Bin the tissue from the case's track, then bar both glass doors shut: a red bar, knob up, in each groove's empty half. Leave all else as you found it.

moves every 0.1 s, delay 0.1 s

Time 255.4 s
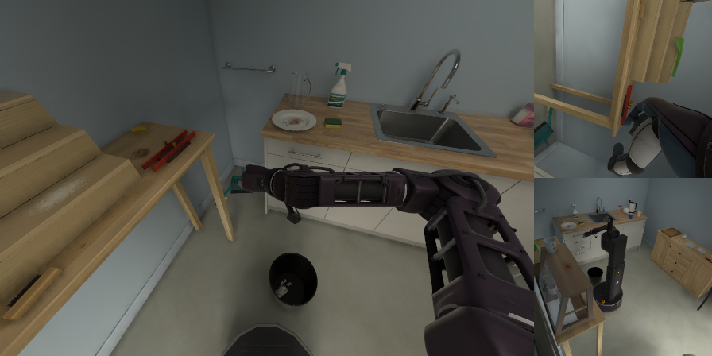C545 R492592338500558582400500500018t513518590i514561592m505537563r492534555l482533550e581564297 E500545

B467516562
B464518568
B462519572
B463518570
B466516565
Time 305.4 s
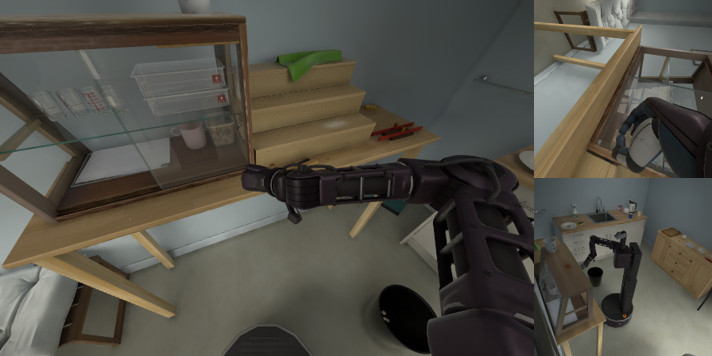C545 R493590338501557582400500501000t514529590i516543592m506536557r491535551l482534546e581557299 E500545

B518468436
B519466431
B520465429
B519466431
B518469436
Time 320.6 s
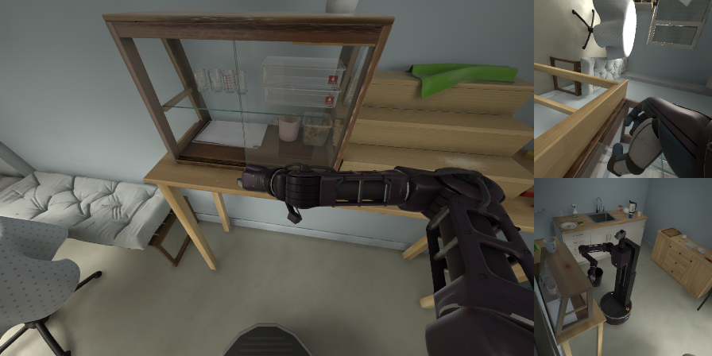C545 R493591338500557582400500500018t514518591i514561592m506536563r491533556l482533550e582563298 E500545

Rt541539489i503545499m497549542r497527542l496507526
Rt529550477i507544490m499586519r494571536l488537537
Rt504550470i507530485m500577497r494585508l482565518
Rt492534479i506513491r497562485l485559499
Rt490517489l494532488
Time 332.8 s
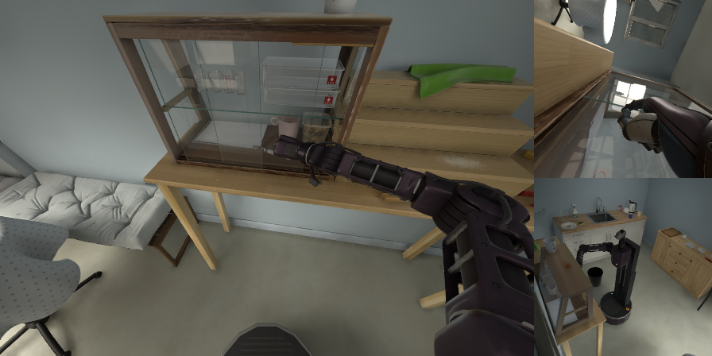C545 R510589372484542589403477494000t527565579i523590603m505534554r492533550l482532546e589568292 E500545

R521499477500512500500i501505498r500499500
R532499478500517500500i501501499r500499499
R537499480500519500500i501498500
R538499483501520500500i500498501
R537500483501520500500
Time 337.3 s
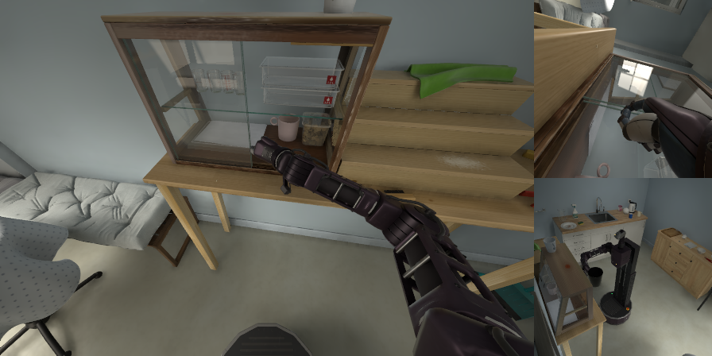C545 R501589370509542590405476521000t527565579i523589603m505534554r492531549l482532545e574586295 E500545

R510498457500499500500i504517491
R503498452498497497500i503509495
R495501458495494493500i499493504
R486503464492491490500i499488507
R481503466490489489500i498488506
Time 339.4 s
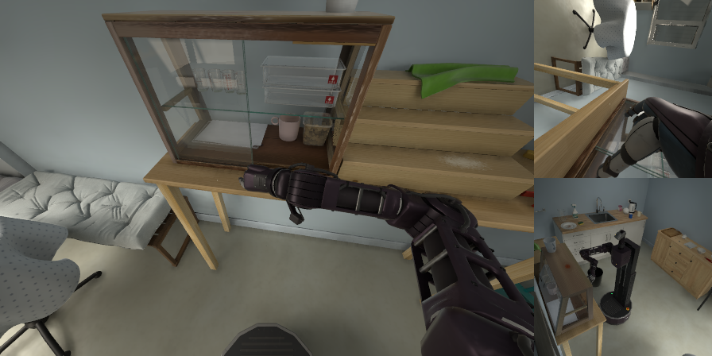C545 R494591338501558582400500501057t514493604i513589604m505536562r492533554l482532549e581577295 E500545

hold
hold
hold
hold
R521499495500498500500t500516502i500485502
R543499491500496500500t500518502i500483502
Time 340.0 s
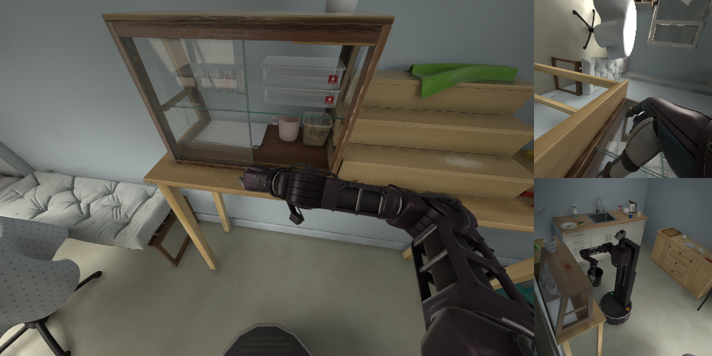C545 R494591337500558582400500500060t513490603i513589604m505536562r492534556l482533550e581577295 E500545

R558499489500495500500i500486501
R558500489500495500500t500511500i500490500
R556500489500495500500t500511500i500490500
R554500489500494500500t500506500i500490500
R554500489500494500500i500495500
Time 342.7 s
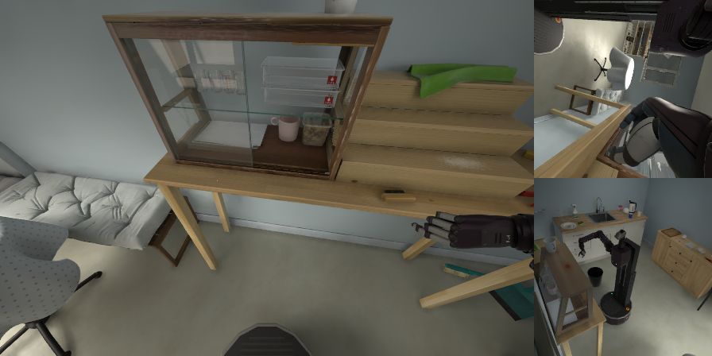C545 R590591302472557577406500466020t513517605i513562605m505536562r492534556l482533550e614555213 E500545

hold
B502497498
B507490492
B513479484
B519468477
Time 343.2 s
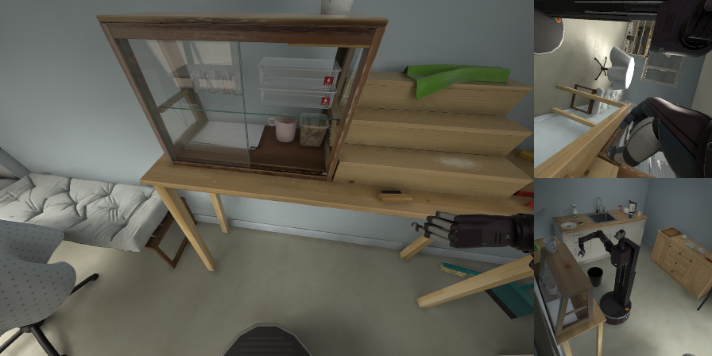C545 R590591302473557578406500466020t513517605i513562605m505536562r492534556l482533550e615555214 E500545

B525459471
B529452466
B531448462
B531447461
B530448462
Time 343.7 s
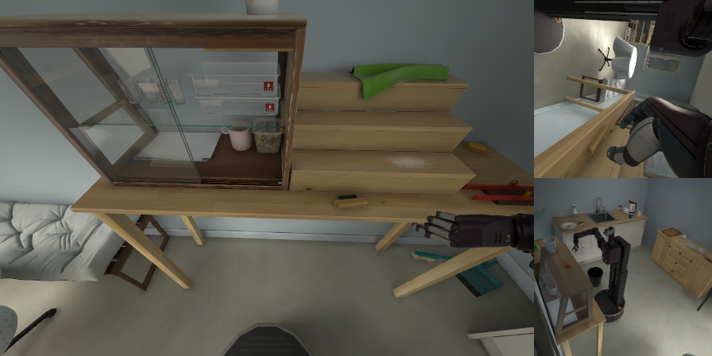C545 R590591302472557577406500466020t513517605i513562605m505536562r492534556l482533550e611555213 E500545

B528454466
B524460471
B519468477
B513479484
B506491493
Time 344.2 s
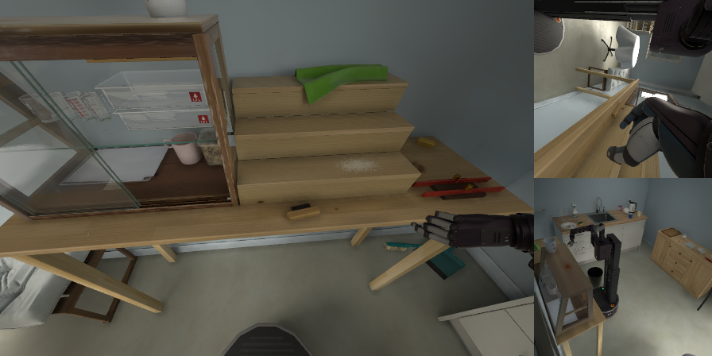C545 R589591302472557577406500466020t513517605i513562605m505536562r492534556l482533550e612555213 E500545

B505495496
B512490490
B522480481
B530471473
B537465467
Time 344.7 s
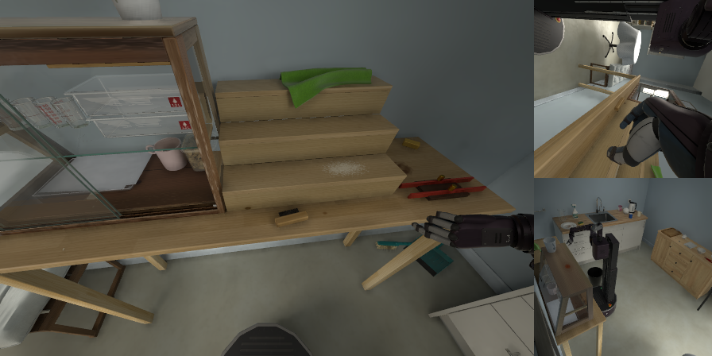C545 R591591302473557578406500467020t513517605i513562605m505536562r492534556l482533550e614555214 E500545

B542460463
B545458461
B544458461
B542460462
B538464466
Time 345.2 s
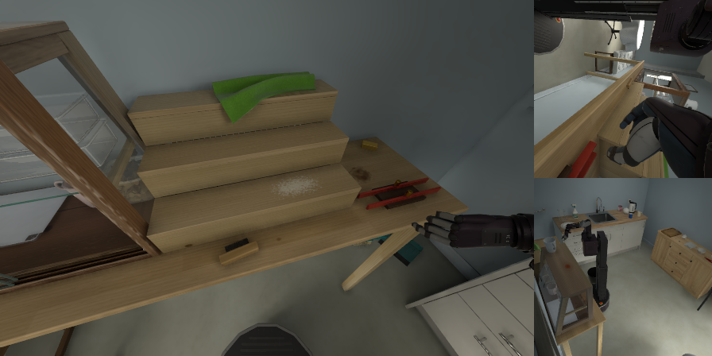C545 R590591302472557577406500466020t513517605i513562605m505536562r492534556l482533550e612555212 E500545

B532470471
B524477478
B515487487
hold
hold
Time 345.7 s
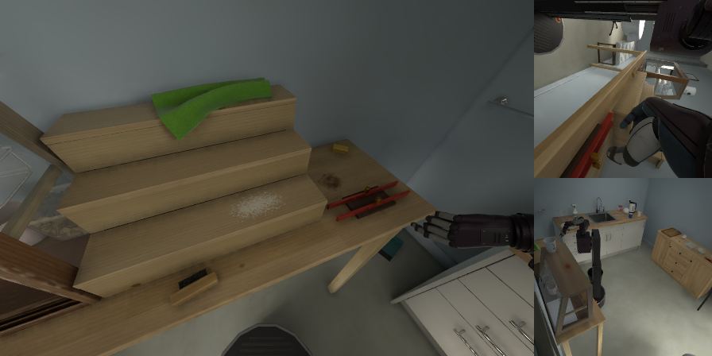C545 R589591302472557577406500466020t513517605i513562605m505536562r492534556l482533550e613555212 E500545

hold
hold
hold
hold
hold
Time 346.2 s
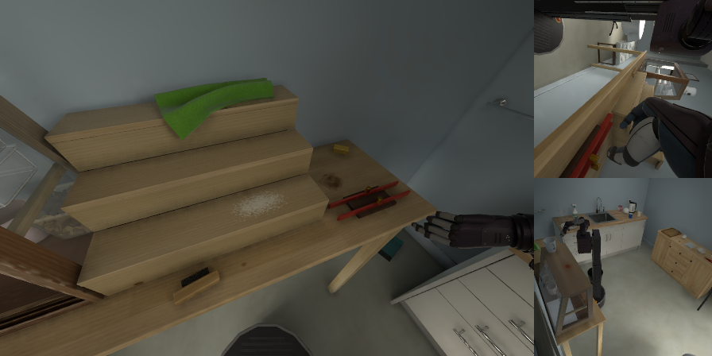C545 R590591302472557577406500466020t513517605i513562605m505536562r492534556l482533550e614555213 E500545

hold
hold
hold
R493507520
R487515539
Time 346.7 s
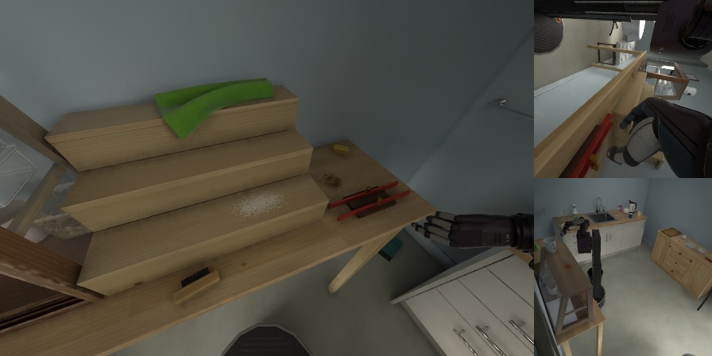C545 R590591303472557577406500466020t513517605i513562605m505536562r492534556l482533550e614555214 E500545

R484520550499499500500
R485519546
R489511529
R495504511
hold
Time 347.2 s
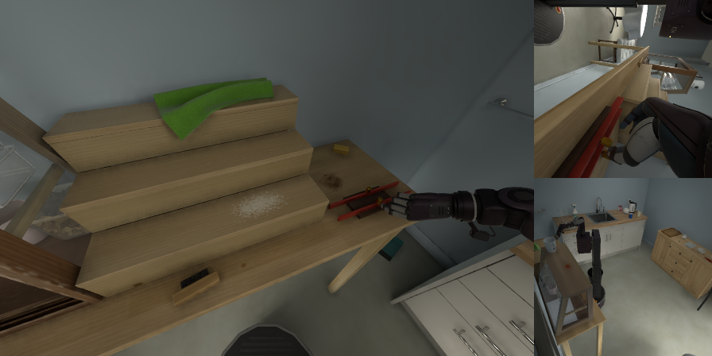C545 R583599321471558576406499465020t513517605i513562605m505536562r492534556l482533550e617556233 E500545

hold
hold
hold
R497504506t500504500i500496500
R496508510t500512498i501489498m500500499r500500499
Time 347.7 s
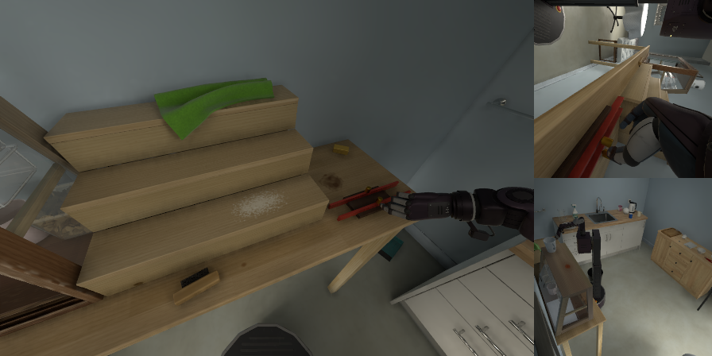C545 R584599322472557577406500466019t513517605i513562605m505536562r492534556l482533550e617556234 E500545

R495509512t500504500i500496500m500501500r499500500
R496508510t501513497i501488497m500500499r500500499
R496507509t500497501i499503501m500500501r500500501
R496505507
R497503504t499493501
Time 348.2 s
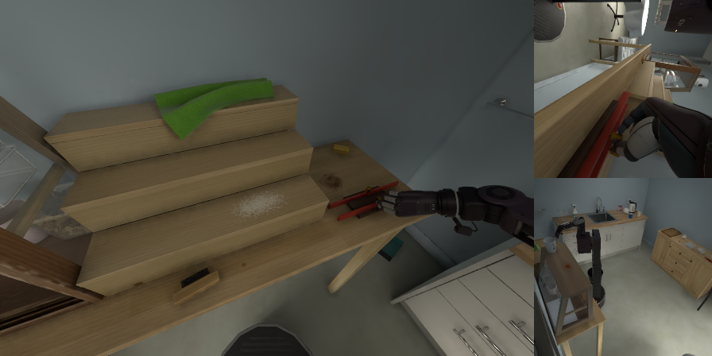C545 R582603327471558577406499465006t513526604i513553605m505536562r492534556l482533550e616557240 E500545

hold
Rr500500499
R499499500
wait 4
R498499499
hold
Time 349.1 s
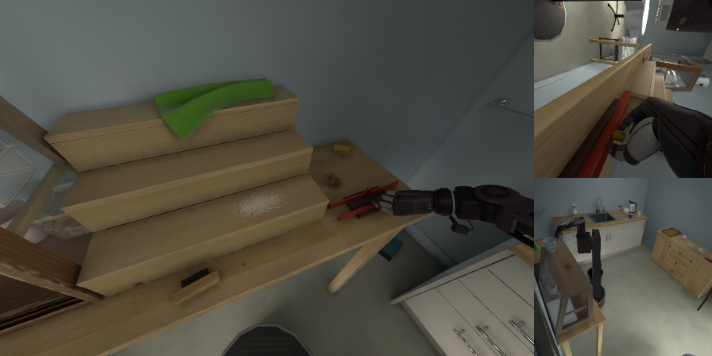C545 R582604328472557577406500466013t513521604i513557605m505536563r492534555l482533550e616557241 E500545

R499499500
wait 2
Rt500505500i500495500
hold
Ri500494500
Rt500504500i501494500
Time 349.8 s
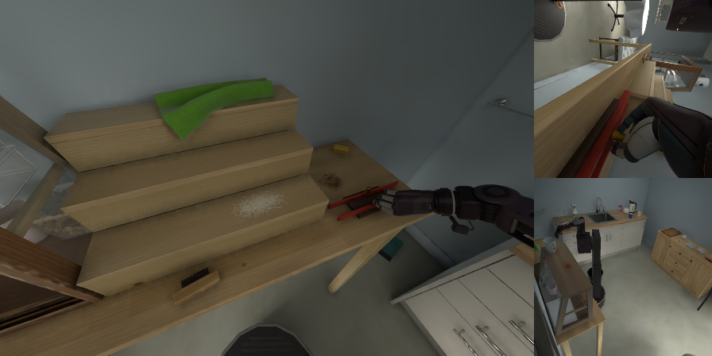C545 R582604328472557577406500466007t513525604i513553606m505536562r492534555l482533550e616557241 E500545

Rt500504500i501494500
Rt500504500i500497500
Rt500503499i500495498m500500499
Rt501505498i501493497m500500497r500500498l501500498
hold
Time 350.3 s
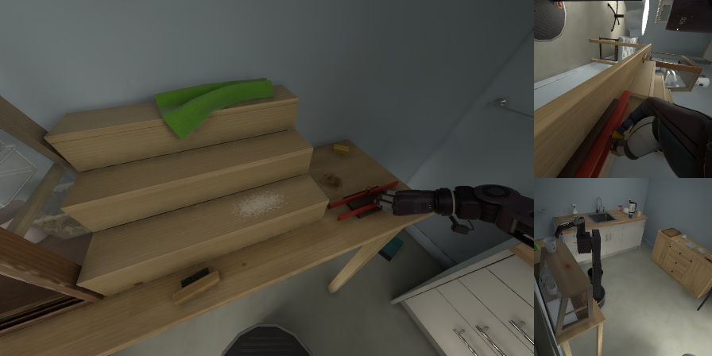C545 R582604328472557577406500466004t513527605i513550606m505537562r492534555l482533550e616557241 E500545

Rt500508498i501492498m500500497r500500497
Rt500508498m500500497l500500498
Rr500500498
hold
Rm500500498r500501498l500501499
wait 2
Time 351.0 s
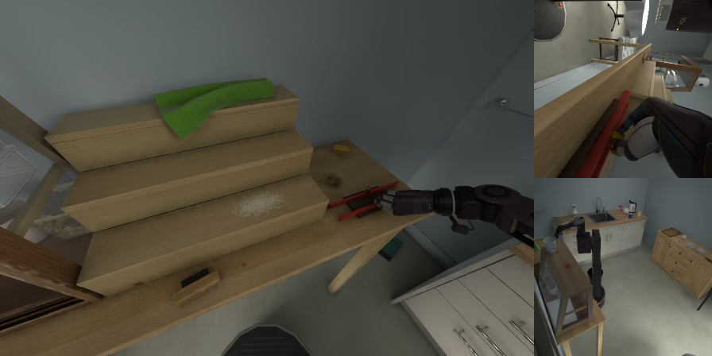C545 R582604328472557577406500466003t513527604i513549606m505537556r492534550l482534546e616557241 E500545

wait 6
R499494500
R499488500
R499483498
R500483495
R502483489
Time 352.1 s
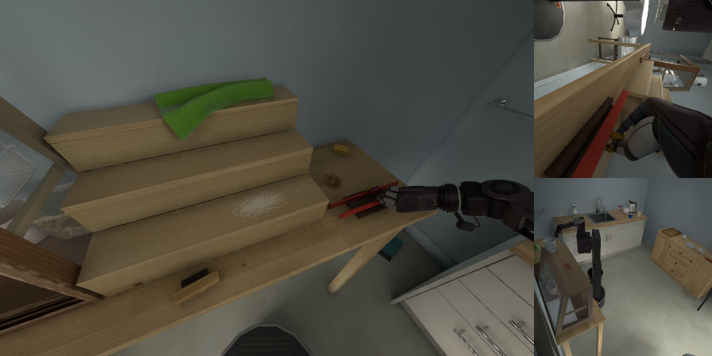C545 R582599327472558577406500466003t512527604i513549606m505537556r492535550l482534546e616557240 E500545

R505483484
R508487476
R510491470
R510494466
R510495465
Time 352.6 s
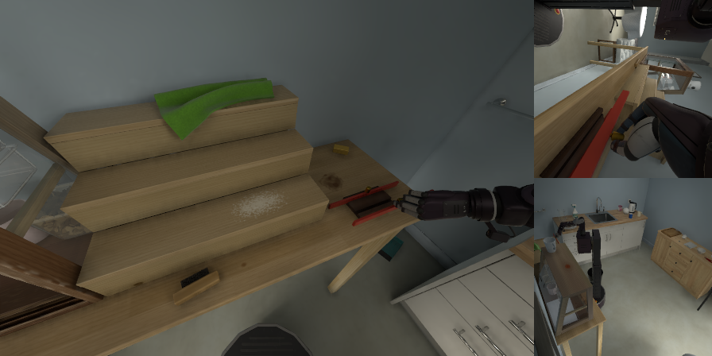C545 R586593316472557577406500466003t512527604i513549606m505537556r492535550l482534546e617555229 E500545

R509495464500500500500t502507498l500500499e496500465
R507495466e495501467
R504497478e496501479
Re498500493
hold
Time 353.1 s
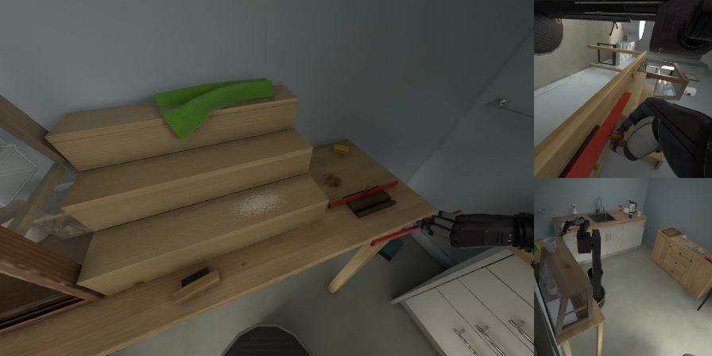C545 R590590302472557577406500466003t514527604i513549606m505537556r492535550l482534545e614555214 E500545

hold
hold
hold
B495505504
B486513512
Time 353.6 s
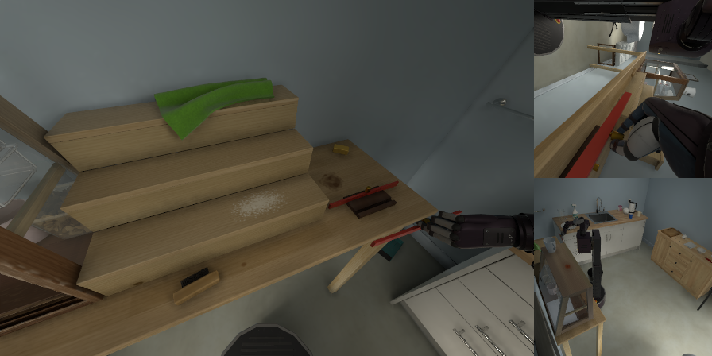C545 R590591302472557577406500466003t514527604i513549606m505537556r492535550l482534545e614555213 E500545

B476521520
Rt499507498 B468528526
B460534532
B455538536
B454540537
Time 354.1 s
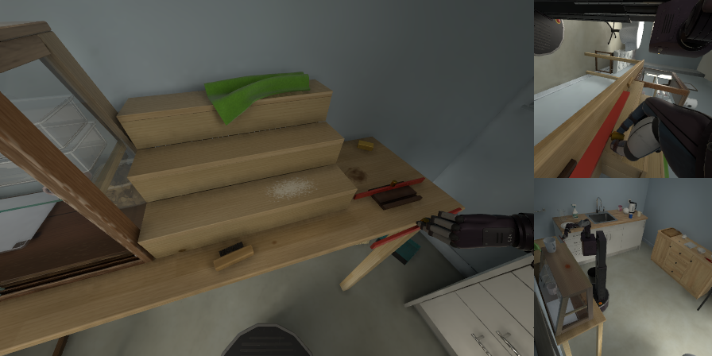C545 R589591301472557577406500466003t513527604i513549606m505537556r492535550l482534545e616555214 E500545

B454540537
B456538536
B461534533
B467529528
B475522520
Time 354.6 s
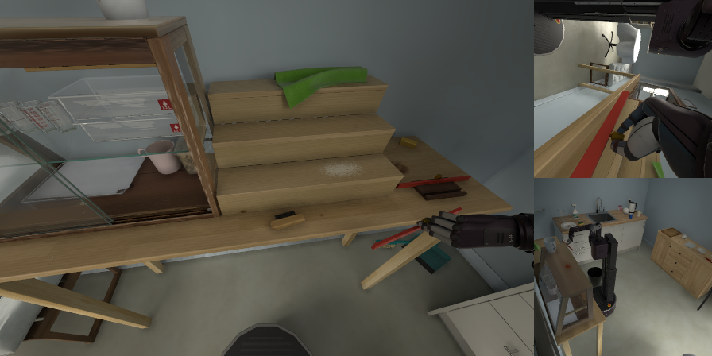C545 R590590302472557577406500466003t513527604i513549606m505537556r492535550l482534545e616555214 E500545

B485513512
B494506506
B496507506
B490516512
B482528520
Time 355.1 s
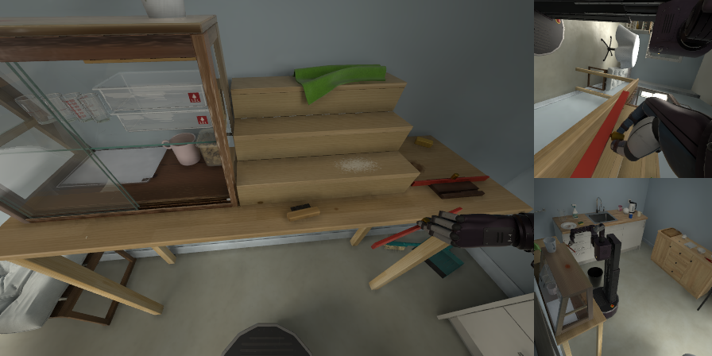C545 R590591302472557577406499466003t513527604i513549606m505537556r492535550l482534545e613555213 E500545

B476537527
B470545533
Rt501507499 B467549536
B465552538
B465552539
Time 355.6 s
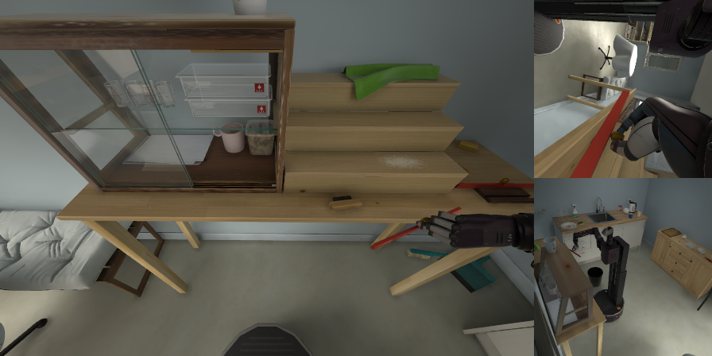C545 R590591302472557577406500466003t513527605i513548606m505537556r492535550l482534545e617555213 E500545

B467548536
B470544533
B476536527
B482527520
B489517513
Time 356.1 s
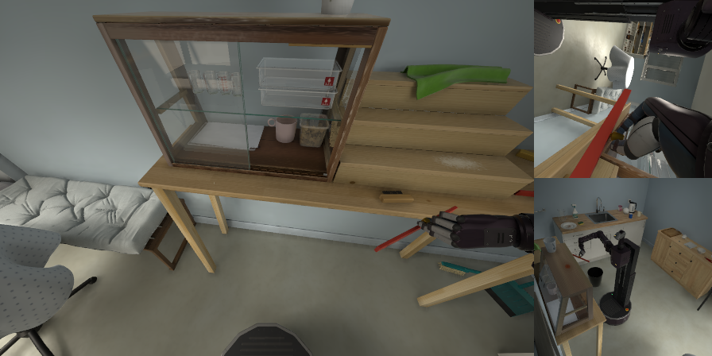C545 R591590302472557577406500466003t513527605i513548606m505537556r492535550l482534545e617555214 E500545

hold
hold
hold
hold
hold
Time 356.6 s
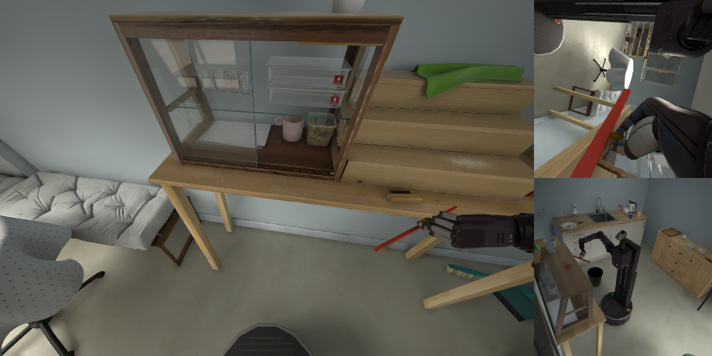C545 R590591302472557577406500466003t513527605i513548606m505537556r492535550l482534545e613555213 E500545

hold
hold
hold
R485499513500504498500
R469498524500508496500
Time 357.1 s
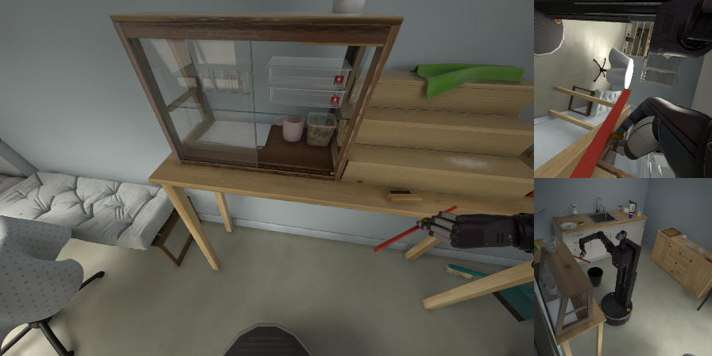C545 R590591302473557577406500466003t513527605i513548606m505537556r492535550l482534545e614555213 E500545

R461497530501509495500t502508497i501494498
R462497531501510495500
R463497531501510495500
R462497530501510495500
R462497530501510495500
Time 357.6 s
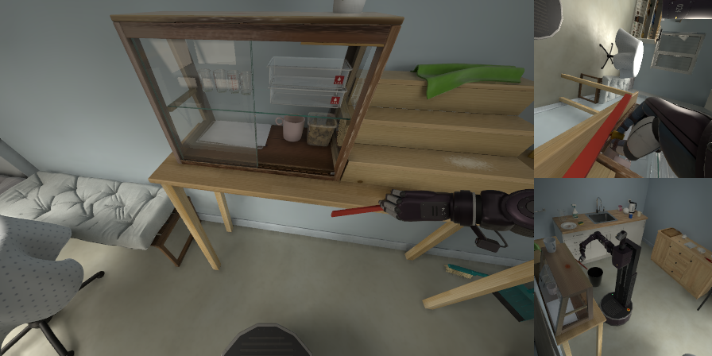C545 R572590317491559580402509482003t514528604i513549606m505537556r492535550l482534545e616554223 E500545

R461497530501510495500t499507499i501492498
R462497529501510495500
R464497528501509495500
R465496526502508496500
R466496524502507497500
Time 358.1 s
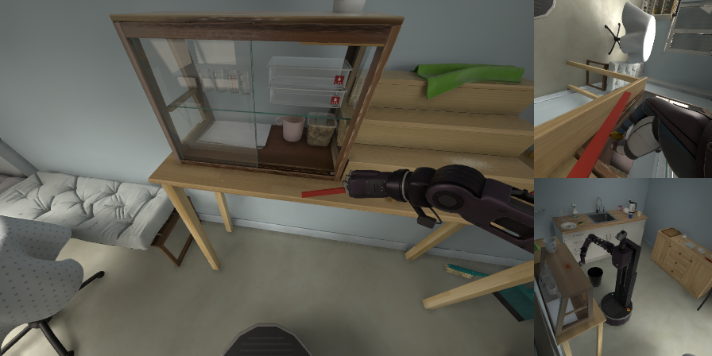C545 R555589332509558581402518498003t513527605i513549606m505537556r492535550l482534545e616556245 E500545

R468496522501507497500
R470496521501506497500e483503543
R471496519501506497500
R472497518501506497500
R471497518501506497500
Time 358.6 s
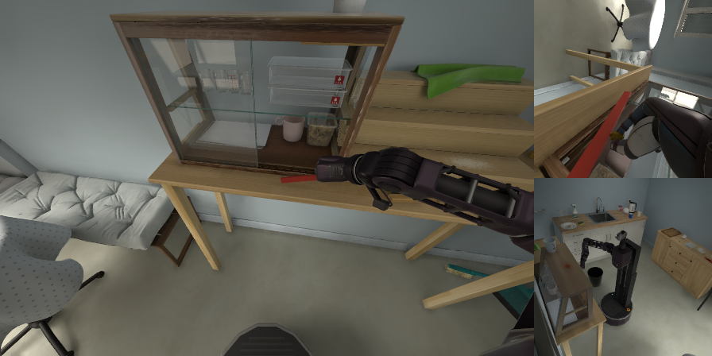C545 R541587343521556580403523509003t513527605i513549606m505537556r492535550l482534545e609559267 E500545

R471497518501505497500
R471497518500505497500
R472497518500505497500
R472497518501506497500
R473497516501505497500
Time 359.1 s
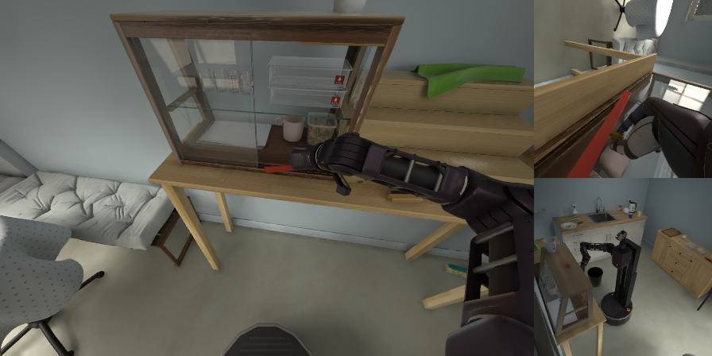C545 R527586352531555578406527518003t513527605i513549606m505537556r492535550l482534545e596561286 E500545

R482498510501503498500
R492498503
R499499499
hold
hold
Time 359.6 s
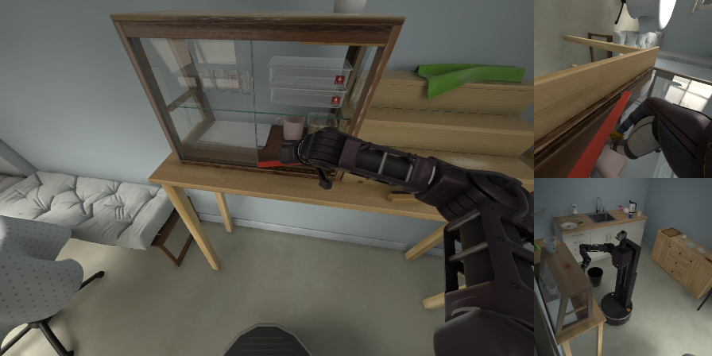C545 R522585356535553577407529522003t513527605i513549606m505537556r492535550l482534545e588561293 E500545

hold
hold
hold
R499500498
hold
hold
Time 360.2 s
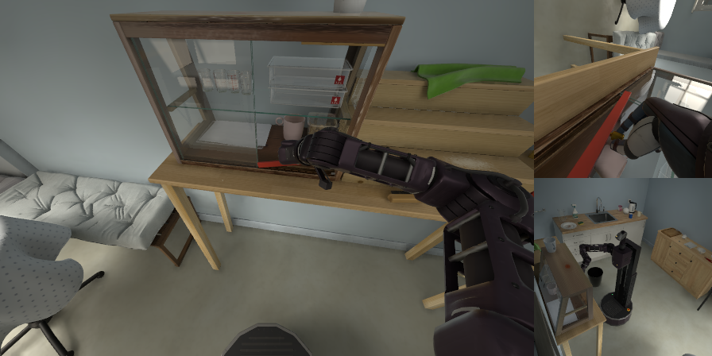C545 R522585356535553577407529522003t513527605i513549606m505537556r492535550l482534545e588561293 E500545

hold
R500500504500499500500
R501502509499498500500
R501503511499498500500
R501503511500497501500
R501503511500497501500
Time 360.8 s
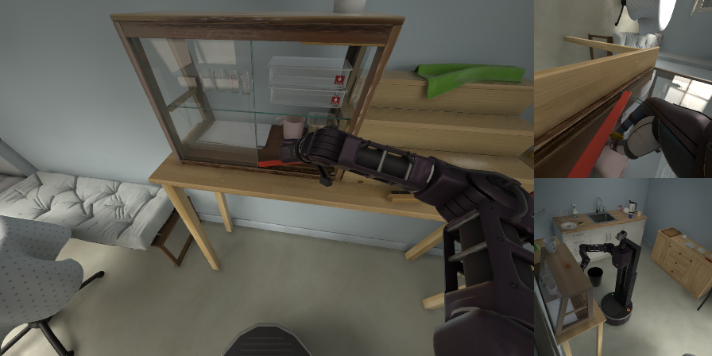C545 R522586359534554577407529520003t513527605i513549606m505537556r492535550l482534545e588561293 E500545

R502503511500497500500
R501502511499497500500
R501502510
R500501506500499500500
hold
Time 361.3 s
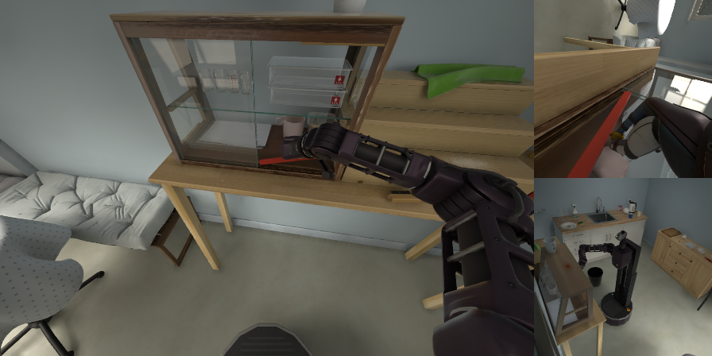C545 R523588365529555578405529515003t513527605i513549606m505537556r492535550l482534545e587562294 E500545

hold
hold
hold
R499503499501499501500
R500507499501499502500
R500508499501500502500
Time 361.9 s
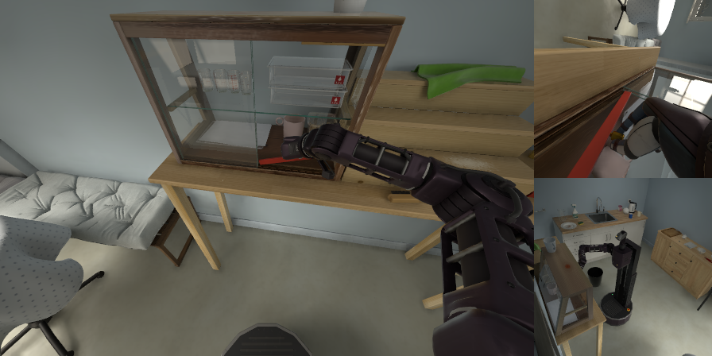C545 R524589366528555579405528515003t513527605i513549606m505537556r492535550l482534545e588562293 E500545

R500506500
R499504500501500501500
R499503500
R500503499
R500503499500501500500
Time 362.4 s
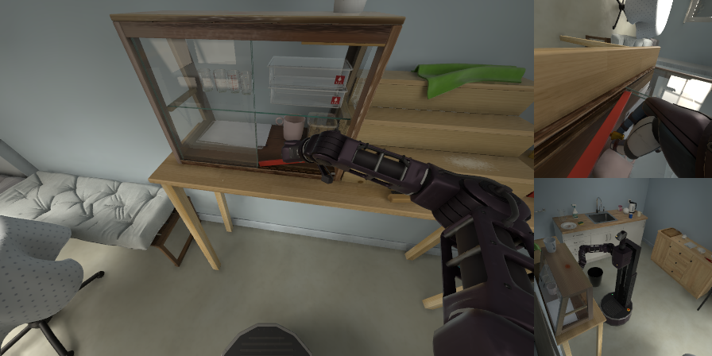C545 R524592366527554579404525515003t513527605i513549606m505537556r492535550l482534545e588565293 E500545

hold
R498500499
hold
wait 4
R499499498
hold
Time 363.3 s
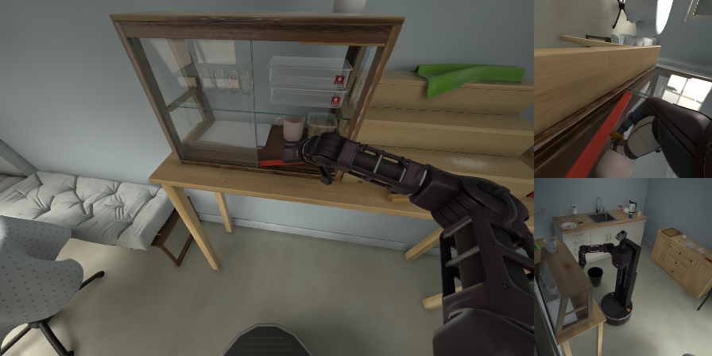C545 R524593366527555579405525516003t513527605i513549606m505537556r492535550l482534545e588565293 E500545

hold
hold
R499495499500500498500
R499490499499500496500
R498488499499499496500
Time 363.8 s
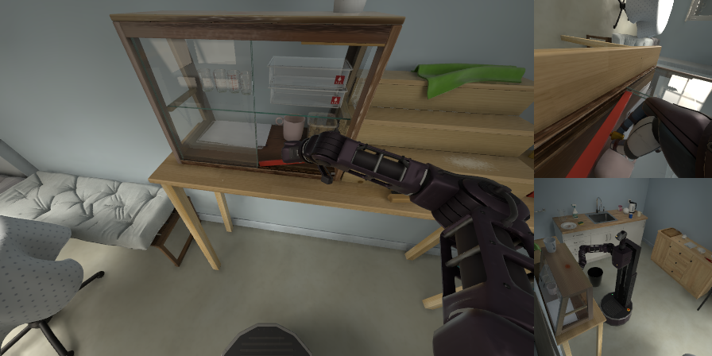C545 R524592366528554579405527516003t513527605i513549606m505537556r492535550l482534545e588565293 E500545

R497489499500499496500
R497493498
R498496498
Re502495499
hold
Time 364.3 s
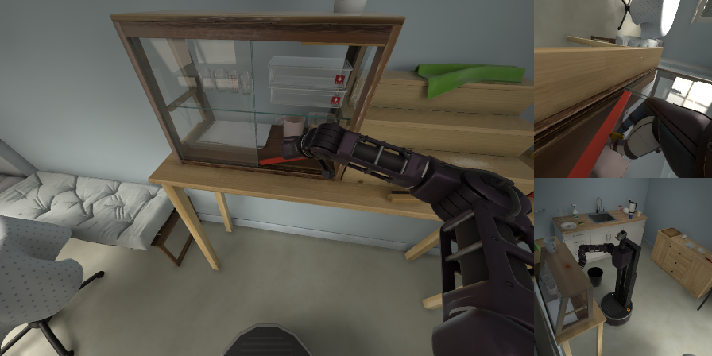C545 R524588366530553579406531515003t513527605i513549606m505537556r492535550l482534545e587562294 E500545

hold
hold
R499503499500500502500
R500507499500501504500
R500508500500501504500
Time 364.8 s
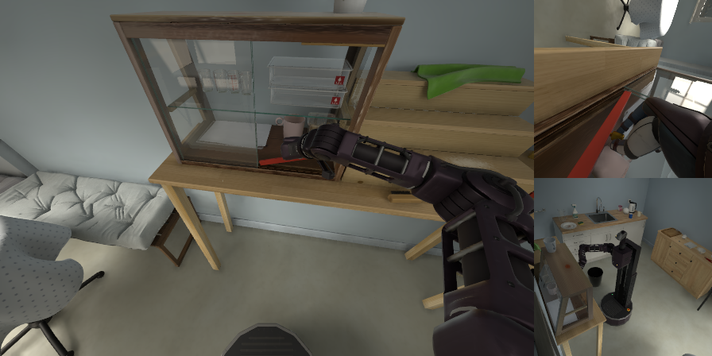C545 R524589366529554579405529515003t513527605i513549606m505537556r492535550l482534545e587561294 E500545

R500506500500500503500
R500504501500500502500
R499503500
R499502500
R498503499
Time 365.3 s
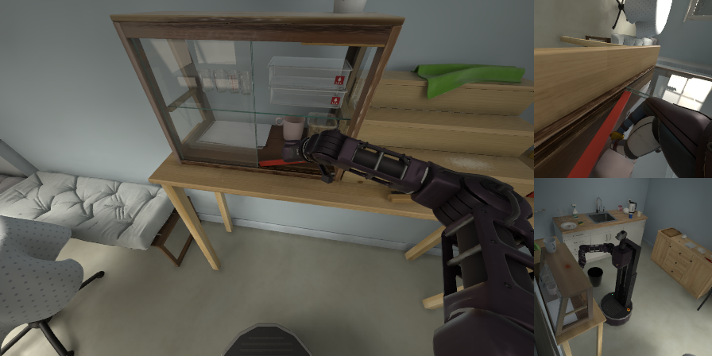C545 R524592367527555579405525515003t513527605i513549606m505537556r492535550l482534545e588564293 E500545

R499502498
hold
hold
hold
R499502499500501502500t499508497
R499504499501501504500
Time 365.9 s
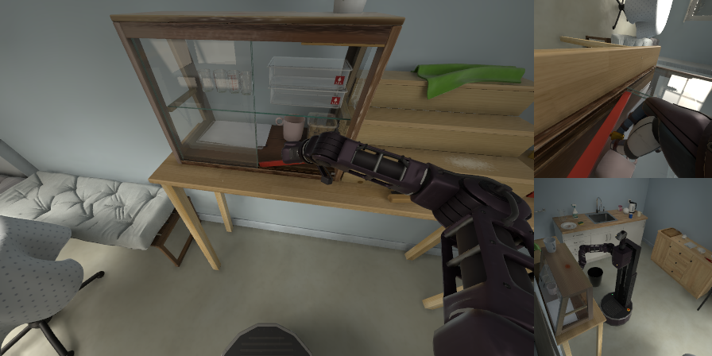C545 R524593366527555579404525515003t513527605i513549606m505537556r492535550l482534545e588564293 E500545

R500506498501501505500
R500506498501501506500
R500506498501500506500
R500507498501500506500
R501507499501500506500
